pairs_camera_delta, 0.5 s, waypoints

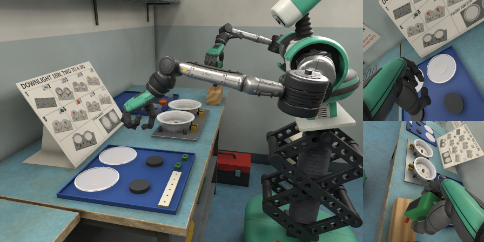R 184 -268 1436, 1 93 36, -61 30 -73, 64, tips 15 7 124, 21 86 125, 4 87 125, -13 87 121, -27 89 109. L -127 30 821, 0 93 36, 100 2 -5, 5, tips 17 -33 106, 18 -61 108, 7 -44 74, -10 -40 66, -21 -39 60. Base. Camera 1229, 0 -93 -36

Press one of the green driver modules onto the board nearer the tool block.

R: position x=+0 y=-19 z=-7 grip=-1 thumb thumb_x=+0 thumb_y=+0 thumb_z=+0 index index_x=+0 index_y=+0 index_z=+0 middle middle_x=+0 middle_y=+0 middle_z=+0 ring ring_x=+0 ring_y=+0 ring_z=+0 little little_x=+0 little_y=+0 little_z=+0 | L: position x=+16 y=+7 z=+6 rotation rx=+0.0 ry=+0.7 rz=+0.3 grip=+8 thumb thumb_x=+0 thumb_y=+6 thumb_z=+1 index index_x=-1 index_y=-7 index_z=+0 middle middle_x=+0 middle_y=+0 middle_z=+0 ring ring_x=+0 ring_y=+0 ring_z=-1 little little_x=-1 little_y=+0 little_z=+0 | base forward=+0 left=+0 turn_left=+0.0
